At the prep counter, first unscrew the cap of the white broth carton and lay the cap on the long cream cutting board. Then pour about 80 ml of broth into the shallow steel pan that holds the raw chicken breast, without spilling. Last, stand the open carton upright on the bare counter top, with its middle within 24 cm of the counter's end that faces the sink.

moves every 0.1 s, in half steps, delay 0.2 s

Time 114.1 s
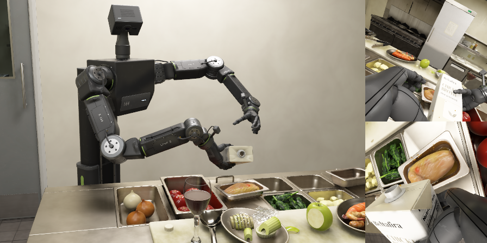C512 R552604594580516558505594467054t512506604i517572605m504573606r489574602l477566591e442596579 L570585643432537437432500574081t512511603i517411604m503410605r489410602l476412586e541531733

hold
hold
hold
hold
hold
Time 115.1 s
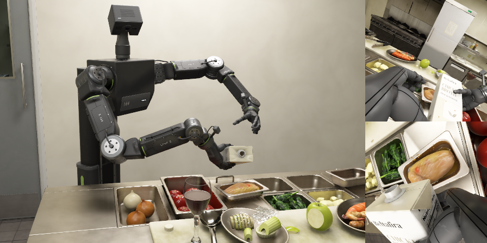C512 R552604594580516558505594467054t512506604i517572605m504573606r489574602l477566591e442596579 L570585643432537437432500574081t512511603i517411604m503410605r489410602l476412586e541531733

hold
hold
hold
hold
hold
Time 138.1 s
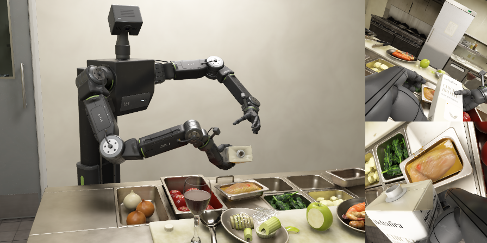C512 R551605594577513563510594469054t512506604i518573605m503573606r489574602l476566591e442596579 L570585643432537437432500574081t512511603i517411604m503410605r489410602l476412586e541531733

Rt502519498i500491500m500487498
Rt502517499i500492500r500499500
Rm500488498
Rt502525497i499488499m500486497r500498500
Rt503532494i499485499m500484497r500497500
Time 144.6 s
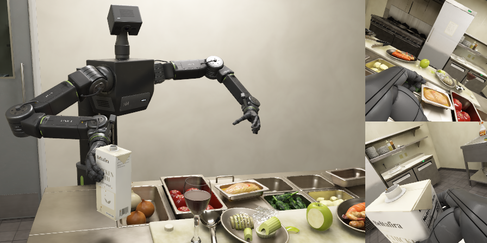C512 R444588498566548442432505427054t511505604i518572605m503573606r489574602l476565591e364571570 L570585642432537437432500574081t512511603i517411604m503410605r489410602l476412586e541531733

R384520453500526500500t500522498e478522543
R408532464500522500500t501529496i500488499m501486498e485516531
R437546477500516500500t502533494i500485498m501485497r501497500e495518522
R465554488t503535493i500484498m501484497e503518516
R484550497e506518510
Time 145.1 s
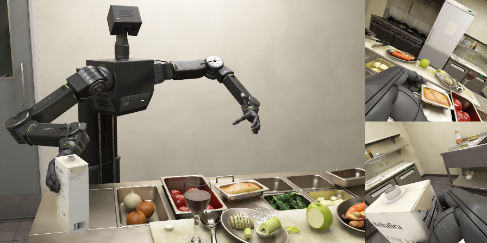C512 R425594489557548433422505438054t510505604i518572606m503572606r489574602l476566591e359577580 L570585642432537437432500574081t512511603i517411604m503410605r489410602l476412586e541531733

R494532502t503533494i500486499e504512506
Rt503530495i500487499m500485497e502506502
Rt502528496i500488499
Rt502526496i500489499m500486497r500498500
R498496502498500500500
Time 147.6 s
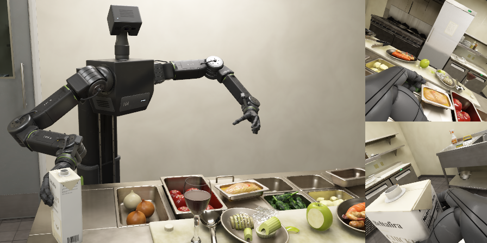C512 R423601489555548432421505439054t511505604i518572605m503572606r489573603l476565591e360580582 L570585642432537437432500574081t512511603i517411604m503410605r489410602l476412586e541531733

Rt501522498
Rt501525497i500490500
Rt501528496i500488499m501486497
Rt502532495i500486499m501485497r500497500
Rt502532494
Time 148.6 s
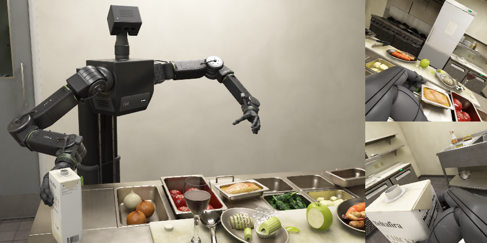C512 R423601489555548432421505439054t511506604i518572606m503572606r489573603l476565591e360580582 L570585642432537437432500574081t512511603i517411604m503410605r489410602l476412586e541531733

Rt501526496m501486497
Ri500489499r501498500
hold
Rt501525497
Ri499490500m500487498
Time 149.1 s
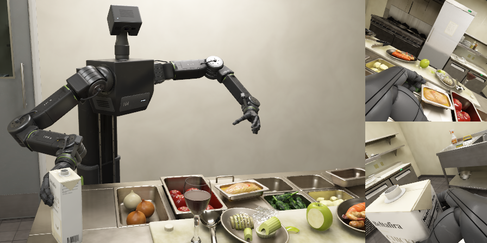C512 R423601489555548432421505439054t511505604i518572605m504572606r490574603l476565591e360580582 L570585642432537437432500574081t512511603i517411604m503410605r489410602l476412586e541531733

Rt501524497
hold
Rt502526496i500489499m501486497
Rt502529496i500487499m501485497
Rt502530495i500486499
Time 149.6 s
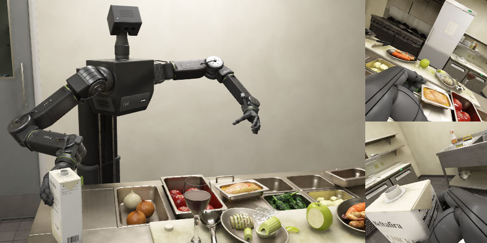C512 R423601489555548432421505439054t511505604i517572606m503572606r490574603l476565591e360580582 L570585642432537437432500574081t512511603i517411604m503410605r489410602l476412586e541531733

Rt502529495i500487499
Rt502528496
Rt502527496i500488499m500486497
R498506502498500498500
R498516502496500498500t502526496i500489499e511522512
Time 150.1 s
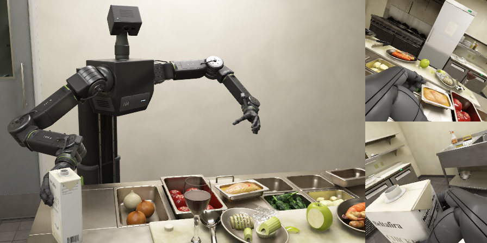C512 R423601489555548432421505439054t511505604i518572606m503572606r490574603l476565591e360580582 L570585642432537437432500574081t512511603i517411604m503410605r489410602l476412586e541531733

R498520502496500498500r500498500e515530517
R498518504496500498500e517532519
R500514504
R500510504498500498500t501524497i500490499
Rm501487497
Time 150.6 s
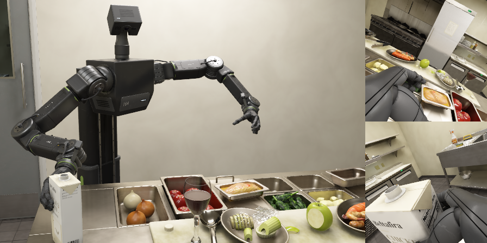C512 R423605489556545431421504439054t511505604i518572605m503572606r490574603l476565591e363585585 L570585642432537437432500574081t512511603i517411604m503410605r489410602l476412586e541531733

R498500502t501523498i500491500m501487498
Rt501522498r500499500
hold
Rt501526496i500489499r500498500
Rt501530495i500487499m500486497
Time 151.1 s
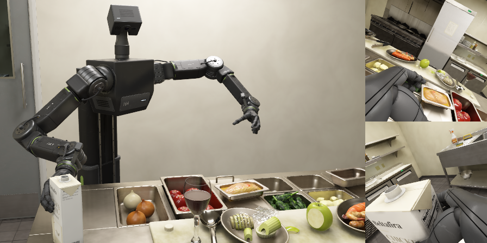C512 R423606489556545430421504439055t511505604i518572605m503572606r490574603l476565591e363586585 L570585642432537437432500574081t512511603i517411604m503410605r489410602l476412586e541531732

hold
R498500502t500514499i500494500m500493499r500499500
Rt500499500i500501500m501500500r500501500l500501500
Rt500499500m500501500
Rt500499500i500502500m500502500r500502500l500502500
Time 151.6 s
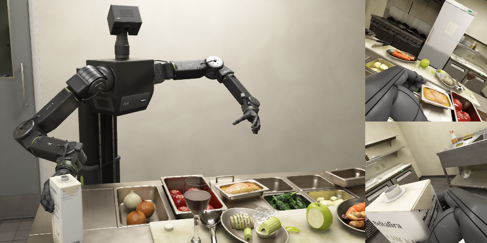C512 R423606489556545430421504439056t512504604i518573605m504573606r490574603l476565591e363586585 L570585642432537437432500574081t512511603i517411604m503410605r489410602l476412586e541531732

Rt500499500i500502500m500502500r500503500l500503500
Rt500497500i500503500m500503500r500504500l500504500
Rt500492500i500508500m500508499r500509500l500511499
Rt501489499i500512499m500513499r500510500l500517495
Rt501490499i499509499m500512499r500508500l500515494
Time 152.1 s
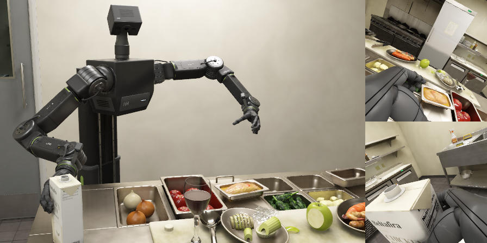C512 R423606489556545430421504439067t512499604i518578606m504578606r490580603l476573592e363586585 L570585642432537437432500574081t512511603i517411604m503410605r489410602l476412586e541531732

Rt501495499i499506499r500506499
hold
hold
hold
Rl501500500
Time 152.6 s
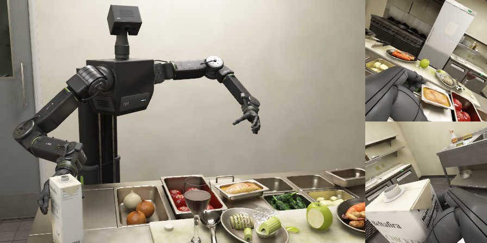C512 R423606489556545430421504439081t513490603i517589604m504590605r490590602l476588586e363586586 L570585642432537437432500574081t512511603i517411604m503410605r489410602l476412586e541531732

hold
hold
hold
Rl499500500
hold
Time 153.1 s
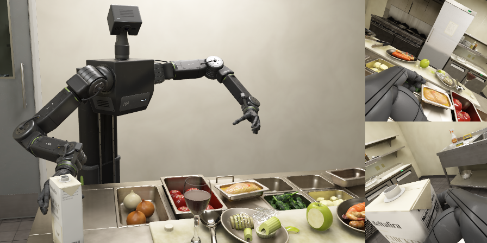C512 R423606489556545430421504439081t513490603i517589604m504590605r490590602l477588586e363586586 L570585642432537437432500574081t512511603i517411604m503410605r489410602l476412586e541531732

hold
hold
hold
Rl501500500
hold
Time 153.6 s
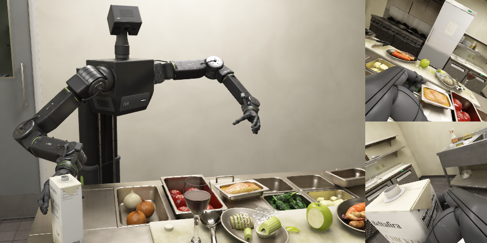C512 R423606489556545430421504439081t513490603i517589604m504590605r490590602l476588586e363586585 L570585642432537437432500574081t512511603i517411604m503410605r489410602l476412586e541531732

hold
hold
hold
Rl499500500
hold
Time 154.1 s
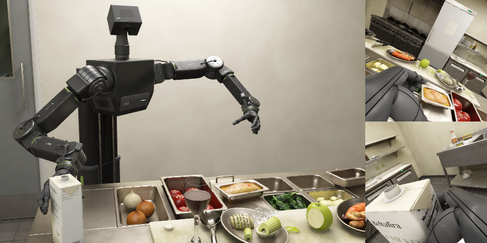C512 R423606489556545430421504439081t513490603i517589604m504590605r490590602l477588586e363586586 L570585642432537437432500574081t512511603i517411604m503410605r489410602l476412586e541531732

hold
hold
hold
hold
hold
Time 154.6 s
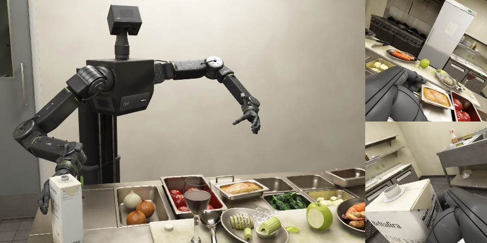C512 R423606489556545430421504439081t513490603i517589604m504590605r490590602l476588586e363586585 L570585642432537437432500574081t512511603i517411604m503410605r489410602l476412586e541531732

hold
hold
R494496508
R485492521
R474488535
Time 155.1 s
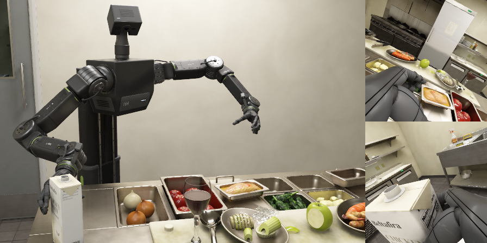C512 R423606489556545430421504439081t513490603i517589604m504590605r490590602l476588586e363586586 L570585642432537437432500574081t512511603i517411604m503410605r489410602l476412586e541531732

R464484548e468492543
R457474560e463490558
R451464568e467500578
R453458566l501500500
R460456556e479500565
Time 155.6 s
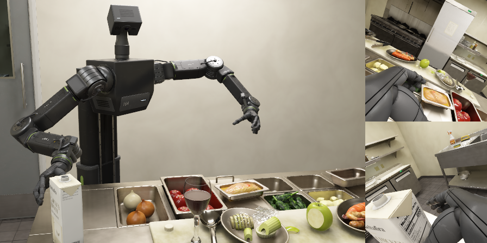C512 R415601500556545431421504439081t513490603i517589604m504590605r490590602l476588586e355585597 L570585642432537437432500574081t512511603i517411604m503410605r489410602l476412586e541531732

R470462541e486500549
R477470529e496506538
R485480519e499506526
Rl499500500
hold
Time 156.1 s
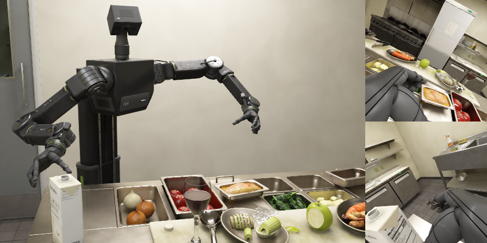C512 R409594509556545431421504439081t513490603i517589604m504590605r490590602l477588586e352585608 L570585642432537437432500574081t512511603i517411604m503410605r489410602l476412586e541531732

hold
hold
hold
hold
R498500500
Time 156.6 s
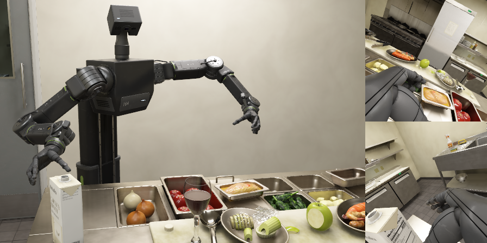C512 R408593509556545430421504439081t513490603i517589604m504590605r490590602l476588586e352585609 L570585642432537437432500574081t512511603i517411604m503410605r489410602l476412586e541531732

hold
hold
hold
hold
hold
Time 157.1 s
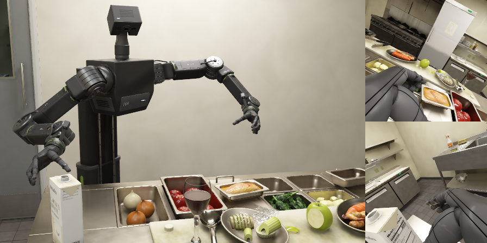C512 R408594509556545430421504439081t513490603i517589604m504590605r490590602l476588586e352585609 L570585642432537437432500574081t512511603i517411604m503410605r489410602l476412586e541531732

hold
hold
hold
hold
hold
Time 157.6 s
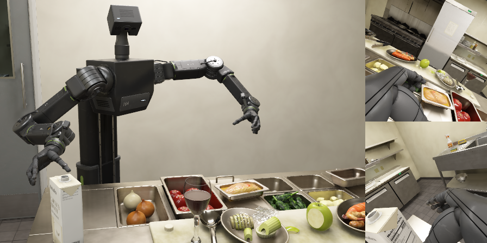C512 R408594509556545430421504439081t513490603i517589604m504590605r490590602l476588586e352585609 L570585642432537437432500574081t512511603i517411604m503410605r489410602l476412586e541531732

hold
hold
hold
hold
hold
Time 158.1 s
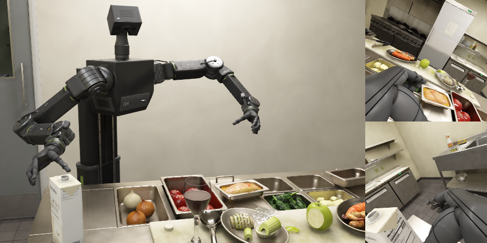C512 R408594509556545430421504439081t513490603i517589604m504590605r490590602l476588586e352585609 L570585642432537437432500574081t512511603i517411604m503410605r489410602l476412586e541531732

hold
hold
hold
hold
hold
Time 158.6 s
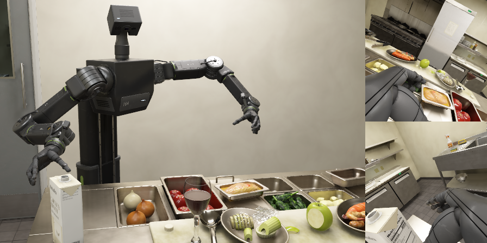C512 R408594509556545430421504439081t513490603i517589604m504590605r490590602l476588586e352585609 L570585642432537437432500574081t512511603i517411604m503410605r489410602l476412586e541531732

hold
hold
hold
hold
hold
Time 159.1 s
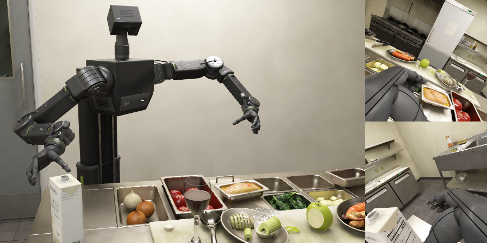C512 R408594509556545430421504439081t513490603i517589604m504590605r490590602l476588586e352585609 L570585642432537437432500574081t512511603i517411604m503410605r489410602l476412586e541531732

hold
hold
hold
hold
hold
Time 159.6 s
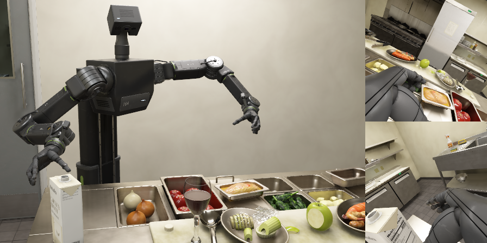C512 R408594509556545430421504439081t513490603i517589604m504590605r490590602l476588586e352585609 L570585642432537437432500574081t512511603i517411604m503410605r489410602l476412586e541531732

hold
hold
hold
hold
hold
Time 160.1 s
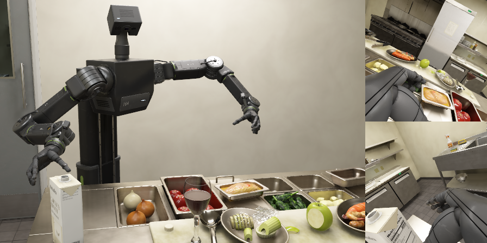C512 R408594509556545430421504439081t513490603i517589604m504590605r490590602l476588586e352585609 L570585642432537437432500574081t512511603i517411604m503410605r489410602l476412586e541531732

hold
hold
hold
hold
hold
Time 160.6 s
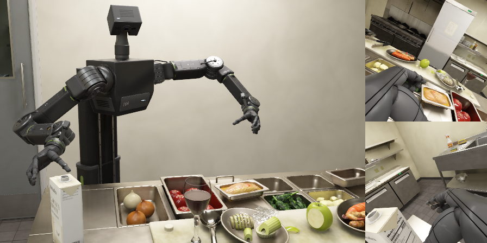C512 R408594509556545430421504439081t513490603i517589604m504590605r490590602l476588586e352585609 L570585642432537437432500574081t512511603i517411604m503410605r489410602l476412586e541531732

hold
hold
hold
hold
hold
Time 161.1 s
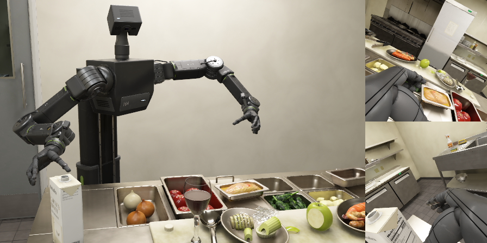C512 R408594509556545430421504439081t513490603i517589604m504590605r490590602l476588586e352585609 L570585642432537437432500574081t512511603i517411604m503410605r489410602l476412586e541531732

hold
hold
hold
hold
hold
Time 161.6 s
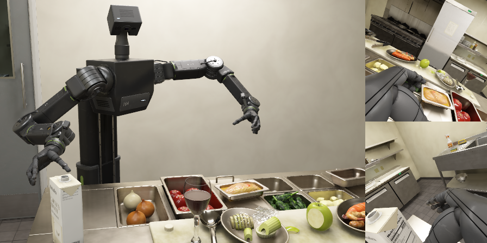C512 R408594509556545430421504439081t513490603i517589604m504590605r490590602l476588586e352585609 L570585642432537437432500574081t512511603i517411604m503410605r489410602l476412586e541531732

hold
hold
hold
hold
hold
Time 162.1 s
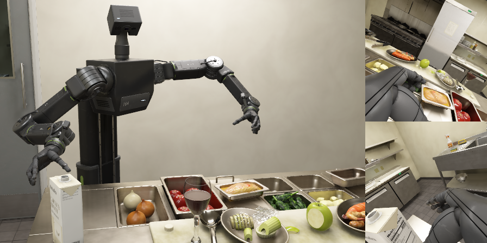C512 R408594509556545430421504439081t513490603i517589604m504590605r490590602l476588586e352585609 L570585642432537437432500574081t512511603i517411604m503410605r489410602l476412586e541531732

hold
hold
hold
hold
hold
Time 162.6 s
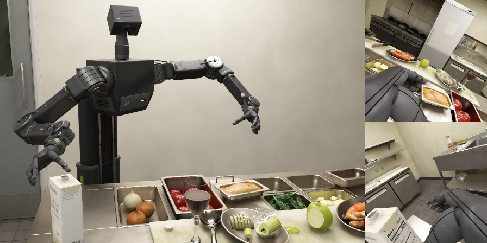C512 R408594509556545430421504439081t513490603i517589604m504590605r490590602l476588586e352585609 L570585642432537437432500574081t512511603i517411604m503410605r489410602l476412586e541531732

hold
hold
hold
hold
hold
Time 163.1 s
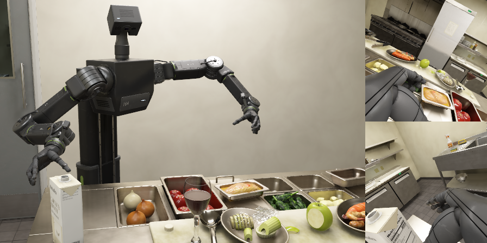C512 R408594509556545430421504439081t513490603i517589604m504590605r490590602l476588586e352585609 L570585642432537437432500574081t512511603i517411604m503410605r489410602l476412586e541531732

hold
hold
hold
hold
hold
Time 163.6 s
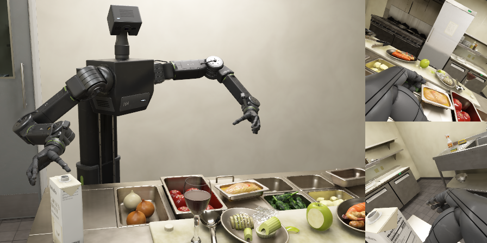C512 R408594509556545430421504439081t513490603i517589604m504590605r490590602l476588586e352585609 L570585642432537437432500574081t512511603i517411604m503410605r489410602l476412586e541531732

done
